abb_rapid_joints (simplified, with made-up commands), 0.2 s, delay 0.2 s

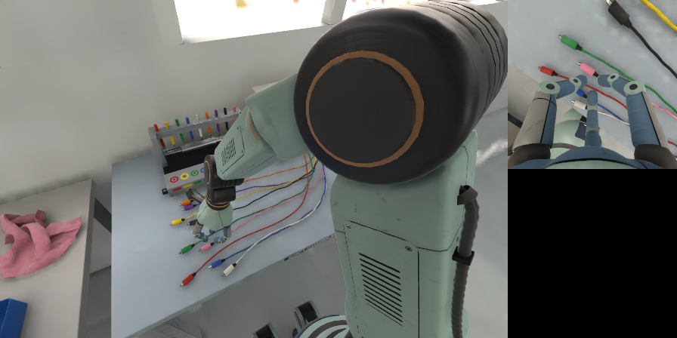R joints -16 12 123 23 34 81, 346 176 59, -3 27 -96, 11 -96 -27, 20, tips 0 -18 147, 16 9 147, -16 9 147. Torso joints 233. Base. Camera 47 177 631, 62 -29 -73, -42 -91 0
MoveAbsJ [-16.4,12.0,123.5,22.6,34.5,81.3], v10, fine, tool0;
g_MoveTo 20.3;
Set_thumb [0.0,-17.7,146.9];
Set_index [15.8,9.2,146.5];
Set_middle [-16.0,9.3,146.5];
Set_torso [233.1];
Set_base [0.0,0.0,0.0];

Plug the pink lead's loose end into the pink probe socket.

MoveAbsJ [-19.6,15.9,123.2,20.1,30.2,85.1], v150, fine, tool0;
g_MoveTo 20.6;
Set_index [16.0,9.5,146.6];
Set_middle [-16.3,9.6,146.5];
